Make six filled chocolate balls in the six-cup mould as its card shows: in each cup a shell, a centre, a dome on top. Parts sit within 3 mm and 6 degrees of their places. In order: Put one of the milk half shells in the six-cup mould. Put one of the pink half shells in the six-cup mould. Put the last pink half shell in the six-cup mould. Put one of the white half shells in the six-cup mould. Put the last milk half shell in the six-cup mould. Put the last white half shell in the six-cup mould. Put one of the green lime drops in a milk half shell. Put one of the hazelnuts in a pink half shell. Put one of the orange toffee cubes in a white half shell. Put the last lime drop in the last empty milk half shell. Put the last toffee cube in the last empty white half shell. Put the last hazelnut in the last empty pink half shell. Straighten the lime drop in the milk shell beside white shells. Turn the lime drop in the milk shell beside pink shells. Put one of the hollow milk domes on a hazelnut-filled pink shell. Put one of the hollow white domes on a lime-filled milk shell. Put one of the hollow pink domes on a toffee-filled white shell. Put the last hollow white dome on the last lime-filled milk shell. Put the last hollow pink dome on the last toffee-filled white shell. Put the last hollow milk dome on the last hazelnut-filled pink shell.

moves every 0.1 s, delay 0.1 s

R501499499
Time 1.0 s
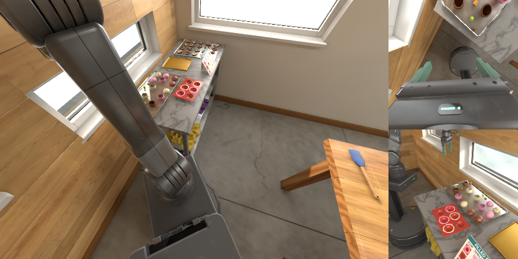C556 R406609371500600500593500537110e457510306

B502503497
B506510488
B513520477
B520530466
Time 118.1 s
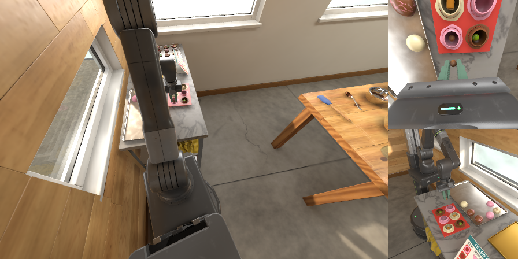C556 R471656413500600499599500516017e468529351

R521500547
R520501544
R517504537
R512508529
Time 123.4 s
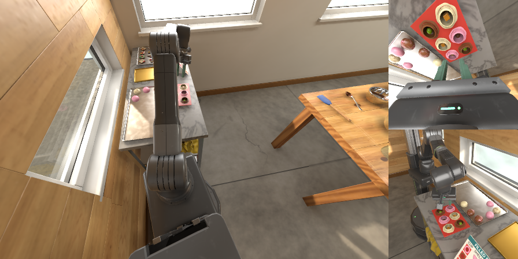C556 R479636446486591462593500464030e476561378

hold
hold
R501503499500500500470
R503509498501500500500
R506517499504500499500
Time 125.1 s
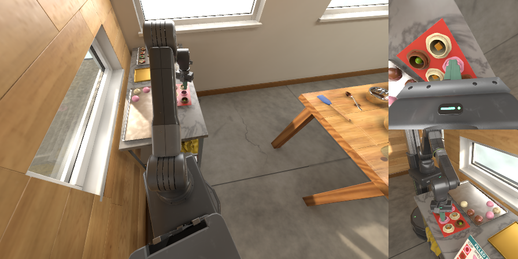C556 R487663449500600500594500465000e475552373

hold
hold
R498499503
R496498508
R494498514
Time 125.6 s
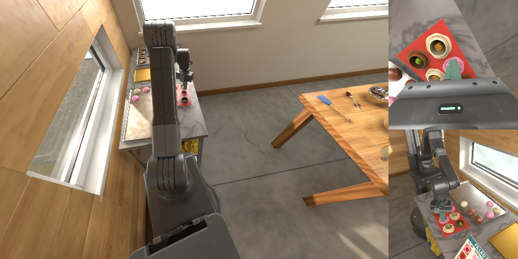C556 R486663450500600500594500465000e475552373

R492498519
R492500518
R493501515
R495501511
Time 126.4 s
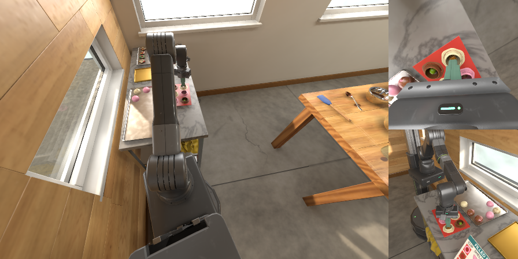C556 R482664461500600500594500465000e473562379

R499505498
R500504499
R500503499
hold
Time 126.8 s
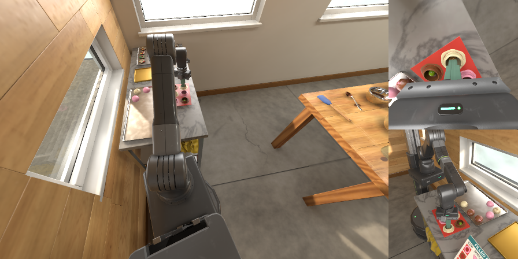C556 R482667461500600500594500465000e473563379

hold
hold
hold
R500500499
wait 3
R499500499500507500500
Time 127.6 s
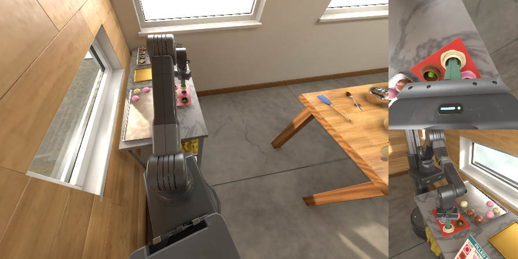C556 R482667461500600500594500465000e473564380

R499500499500512500500
R500500499500505500500
R500500499500495500500
R500500499500494500500
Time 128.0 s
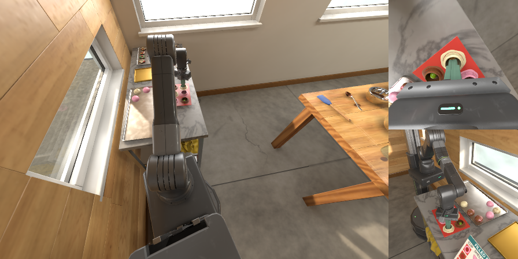C556 R482668461500600500590500457000e473564380

hold
R500498499
R500496499
R500491499
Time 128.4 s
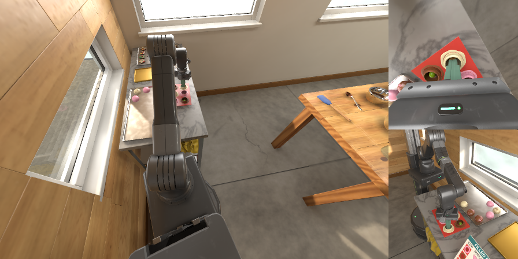C556 R482667461500600500592500461000e473564380

R500488500
R503489506
R506493513
R507497513
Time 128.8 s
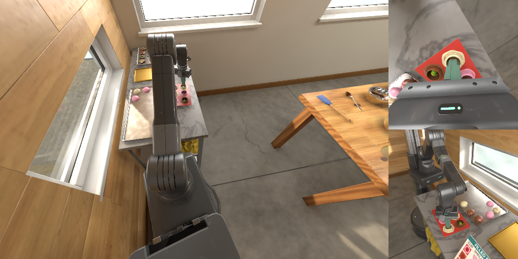C556 R483663463500600500592500461000e473563379

R505499509
hold
R500499500
hold
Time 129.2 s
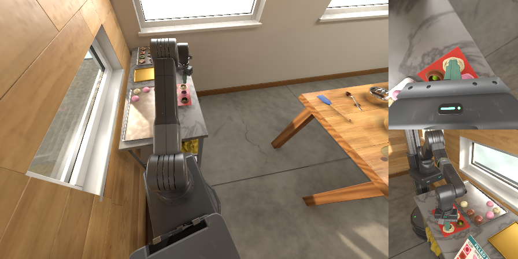C556 R485663466500600500592500461000e475567382

hold
R500499499
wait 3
R493498498
R486498497
R476498496
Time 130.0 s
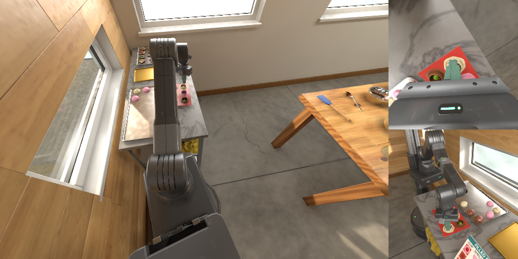C556 R483663466500600500592500461000e474567381

R469498495
R469498495
R475499496
R483500497
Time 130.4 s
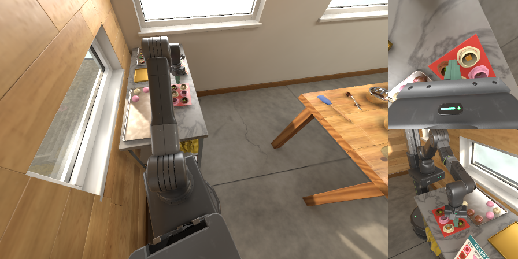C556 R471663465500600500592500461000e468566380

R489501497
R495500498
hold
hold
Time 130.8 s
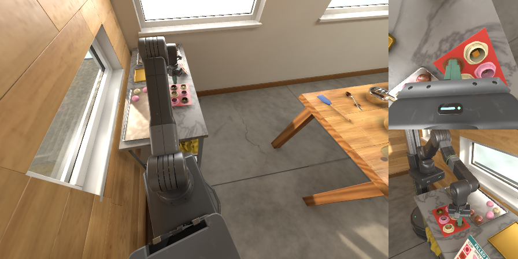C556 R467663464500600500592500461000e465566380

hold
hold
R498499495
R496498492
R494498489
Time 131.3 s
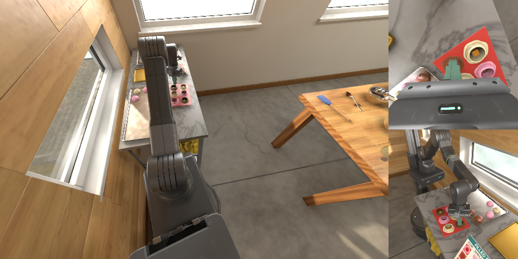C556 R467663463500600500592500461000e465565379

R494499487
R495501489
R496501493
R498504497
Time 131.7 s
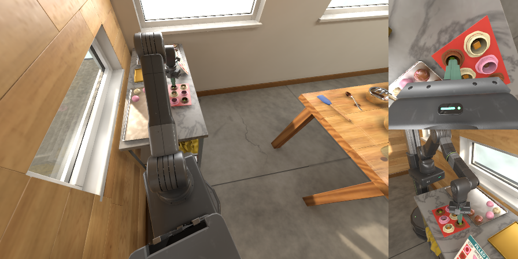C556 R465663459500600500592500461000e464561377

R500506499
R501507500
R502505500
R502504500
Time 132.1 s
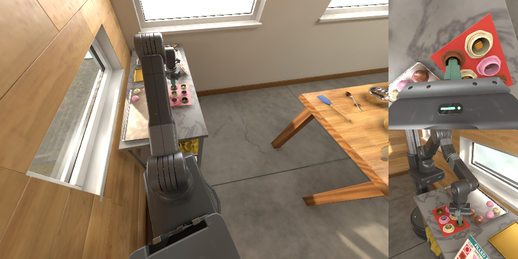C556 R464666459500600500592500461000e464562377

R501503499
hold
R500500499
hold
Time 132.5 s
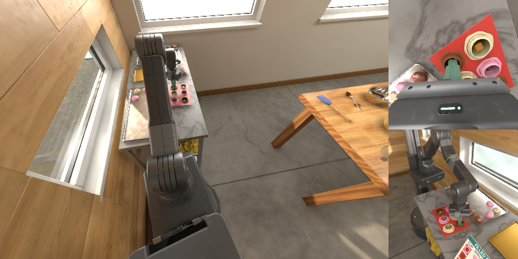C556 R465667459500600500592500461000e464563378

hold
hold
hold
R500500499
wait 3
R499500498
R498500498
R497500498
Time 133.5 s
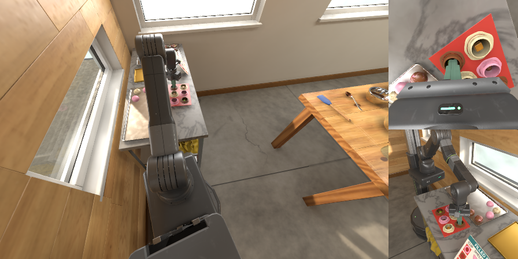C556 R465668459500600500592500461000e464563378

R497500498
R497500497
R497500497
hold
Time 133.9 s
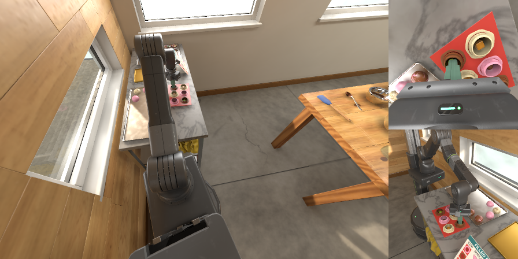C556 R464667459500600500592500461000e463563378

hold
R499499499
R499497499
R501492499
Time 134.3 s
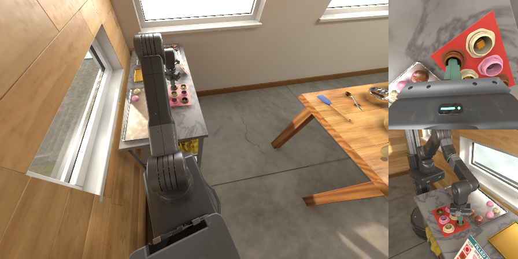C556 R463667458500600500592500461000e463562378

R503488501
R506489508
R508493513
R507497513
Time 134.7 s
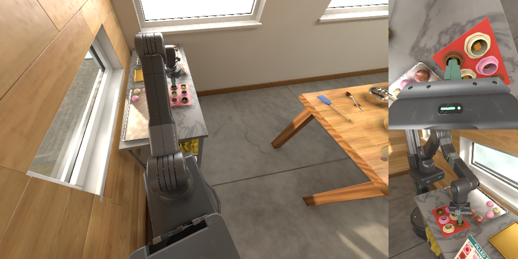C556 R465663461500600500592500461000e464562378

R505499509
R502499504
hold
R500499499
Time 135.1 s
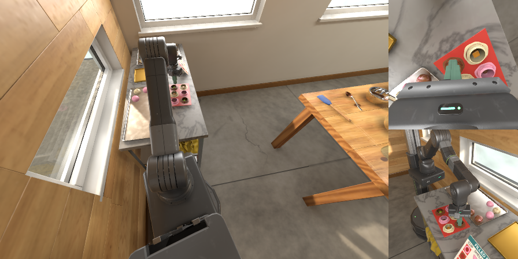C556 R467663465500600500592500461000e465566380

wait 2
R498499495
R496498491
R494498488
R493499487
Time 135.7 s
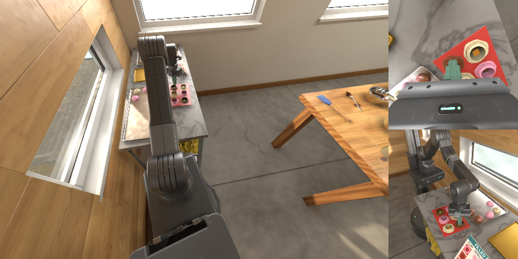C556 R466663463500600500592500461000e465564379

R495501489
R497502493
R498504496
R499506498
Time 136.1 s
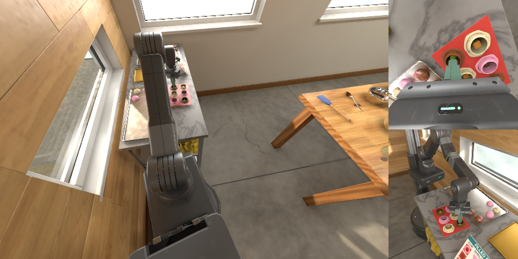C556 R464663459500600500592500461000e464561377

R499506498
R499505496
R499504496
R499503498
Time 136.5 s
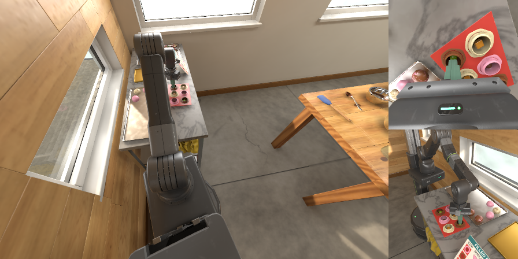C556 R464666458500600500592500461000e463561377

hold
hold
hold
R501500500
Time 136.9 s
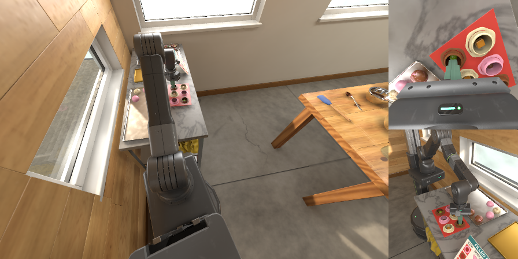C556 R464667458500600500592500461000e463562377

R501500502
R502500502
R502500502
R502500502
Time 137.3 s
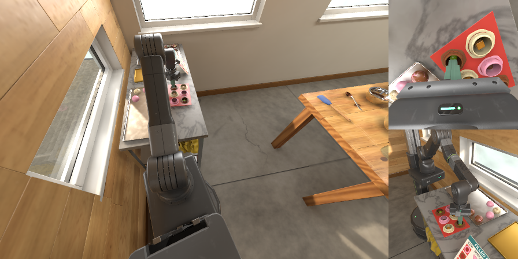C556 R464667459500600500592500461000e463562378

R501501502
R501501500
hold
R500499499
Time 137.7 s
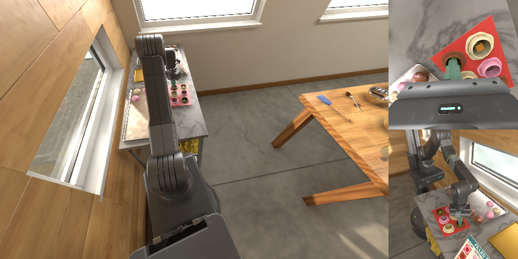C556 R465667460500600500592500461000e464563378

R500497499
R499493497
R499489496
R502490504
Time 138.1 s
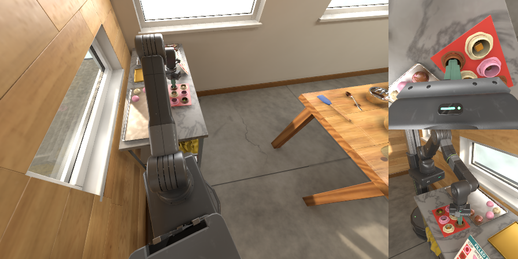C556 R465666459500600500592500461000e464562378

R506493512
R507497513
R505498509
hold
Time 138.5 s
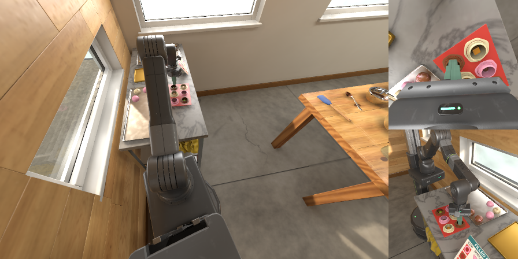C556 R466663463500600500592500461000e465565379

R501499500
hold
hold
hold
R495497502
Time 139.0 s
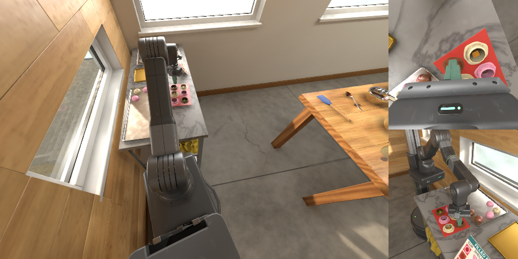C556 R467663464500600500592500461000e465566380

R490494506
R487492509
R485491511
R487493509
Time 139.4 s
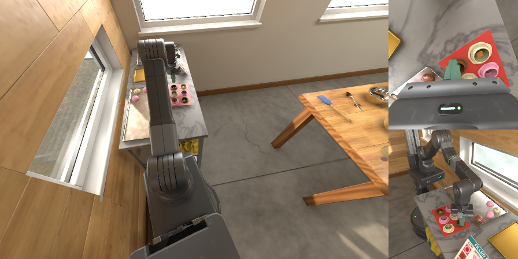C556 R464661467500600500592500461000e463568381

R492497505
R497498502
hold
hold
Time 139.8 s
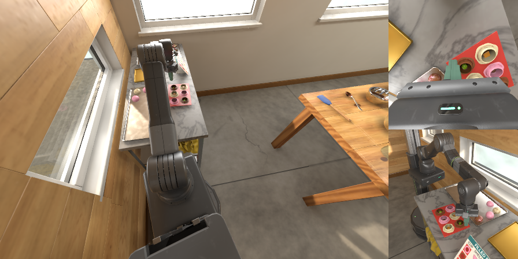C556 R460660470500600500592500461000e461572382

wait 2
R500500497
R501500496
R502500493500496500500
R503500490500492500500
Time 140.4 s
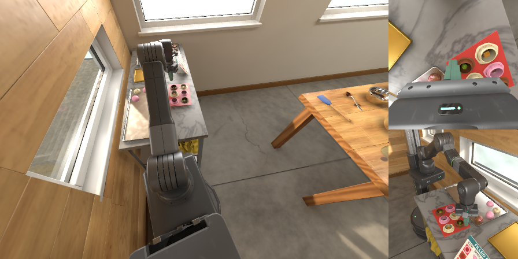C556 R460660470500600500592500461000e462571381

R504501488500488500500
R505502486500484500500
R505502486500482500500
R504503487500482500500
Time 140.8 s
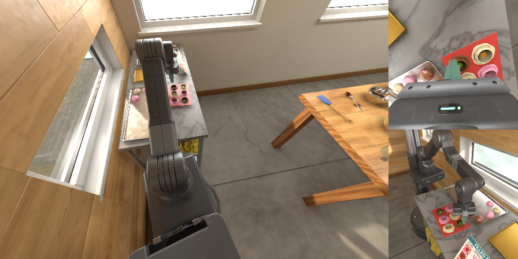C556 R462661465500600500598500478000e462566379

R504503489500483500500
R503503490500484500500
R502503492500486499500
R501502494501490499500
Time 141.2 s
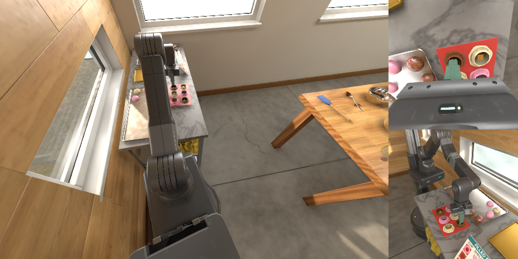C556 R464662460499600500600501504000e463562377

R501501496500495500500
R501501497
R500504498
R499506499
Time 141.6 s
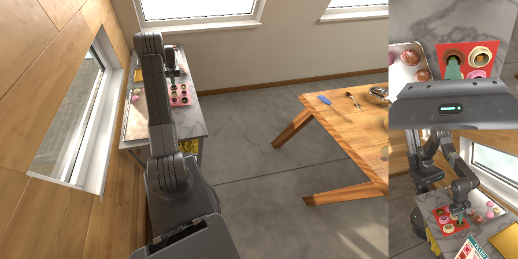C556 R464664459500600500599500514000e463561377

R498506499
R497505498
R498504498
R499504498
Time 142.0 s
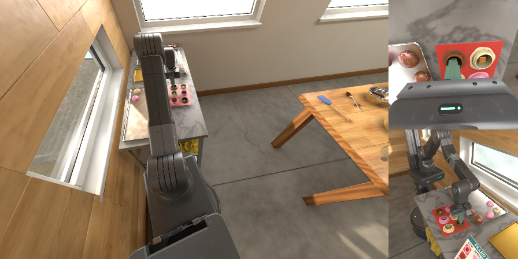C556 R463666459500600500599500514000e463562377

hold
hold
hold
R501500500
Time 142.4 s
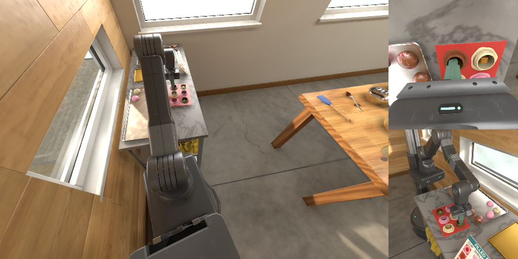C556 R463668458500600500599500514000e463563378

R502500500
R503500500
R504500500
R504501500
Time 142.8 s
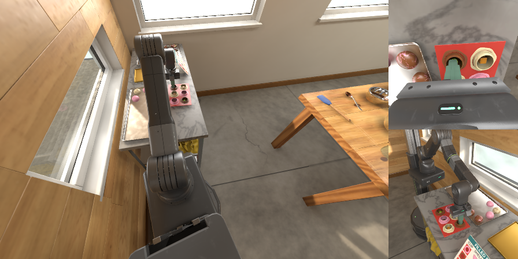C556 R464667459500600500599500514000e463563378

R503501500
hold
hold
R500500499
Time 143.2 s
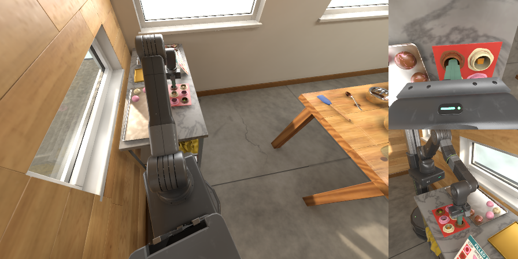C556 R465667459500600500599500514000e464563378

R500497499
R498492498
R496488499
R496489506
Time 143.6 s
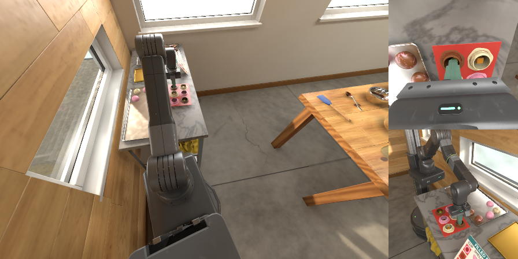C556 R465666459500600499599500514000e464562378

R497493514
R499497514
R499499510
hold
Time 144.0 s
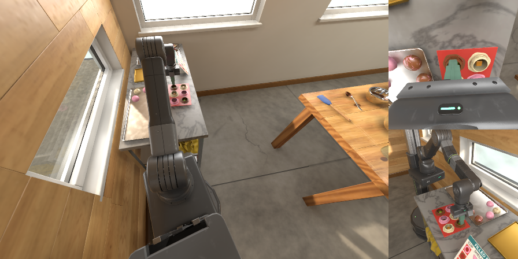C556 R464663464500600499599500514000e463566379

hold
R500499499
hold
hold
hold
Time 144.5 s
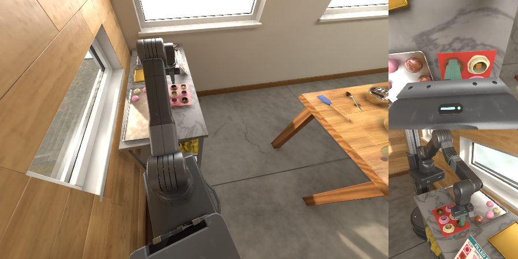C556 R464663465500600500599500514000e463567380

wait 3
R500498495
R500498491
R501498487
R501499485
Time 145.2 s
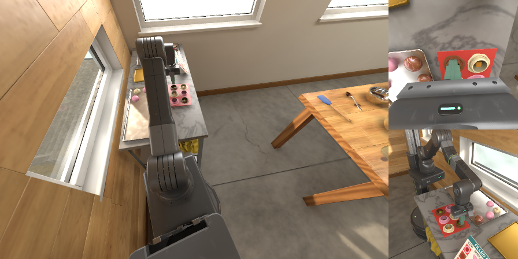C556 R464663463500600500599500514000e463565379

R501500488
R500502493
R500505496
R500506498
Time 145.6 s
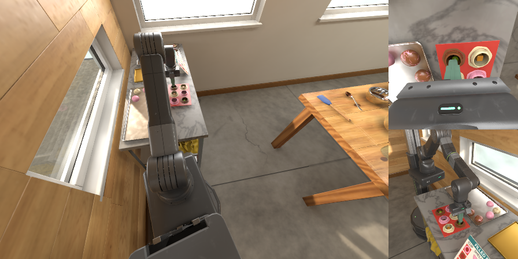C556 R464663459500600500599500514000e463561377

R501506499
R503505498
R502504498
R501503498
